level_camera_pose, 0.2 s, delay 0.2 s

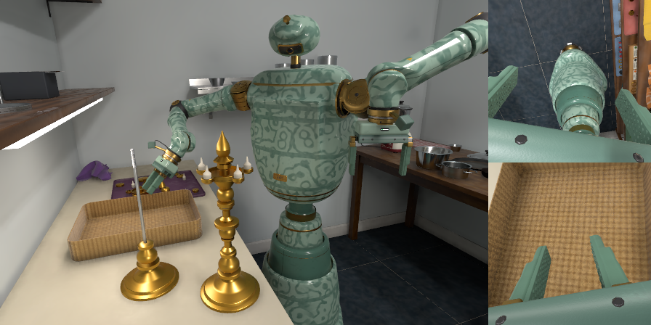R -354 384 1005, -59 71 -39, -55 1 83, 45. L 323 239 711, 0 100 1, -99 0 11, 110. Base. Camera 523, -1 28 96, 100 3 0
R412596501441571461445501583045 L581560428500600501401500511110 B500500500

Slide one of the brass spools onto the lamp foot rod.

R402597525436571470458500591045
